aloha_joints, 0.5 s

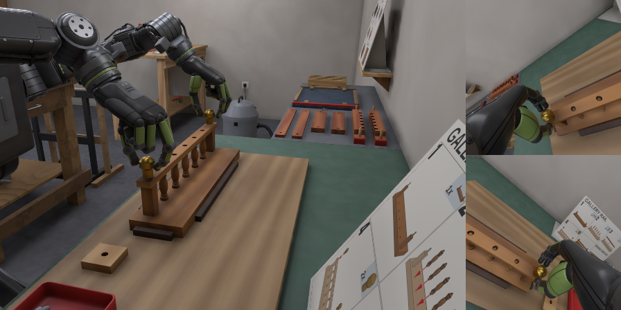R joints 131 37 -118 103 -94 69 -107, 529 -159 1004, 0 0 -100, 99 -13 0, 30, tips 15 24 124, 24 69 125, 6 70 125, -10 40 62, -22 39 57. L joints 111 41 -94 95 75 -79 59, 566 179 1003, 1 0 -100, -100 -6 -1, 30, tips 15 -25 124, 24 -70 126, 6 -70 125, -10 -41 60, -22 -40 55. Torso joints 298. Base. Camera 763 -737 1243, -14 92 -36, 99 15 0
[1.946, 0.717, -1.637, 1.658, 1.315, -1.370, 1.027, 0.31, 0.015, -0.025, 0.124, 0.024, -0.070, 0.126, 0.006, -0.070, 0.125, -0.010, -0.041, 0.060, -0.022, -0.040, 0.055, 2.292, 0.639, -2.054, 1.798, -1.645, 1.206, -1.872, 0.32, 0.015, 0.024, 0.124, 0.024, 0.069, 0.125, 0.006, 0.070, 0.125, -0.010, 0.040, 0.062, -0.022, 0.039, 0.057, 0.298, 0.000, 0.000, 0.000]

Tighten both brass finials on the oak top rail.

[1.982, 0.495, -1.715, 1.513, 1.279, -1.752, 1.695, 0.07, 0.016, -0.036, 0.122, 0.023, -0.061, 0.124, 0.006, -0.063, 0.124, -0.010, -0.040, 0.065, -0.021, -0.039, 0.058, 2.108, 0.816, -1.851, 1.690, -1.354, 1.014, -2.887, 0.20, 0.016, 0.036, 0.122, 0.023, 0.061, 0.124, 0.006, 0.062, 0.124, -0.010, 0.041, 0.066, -0.021, 0.039, 0.060, 0.299, 0.000, 0.000, 0.000]
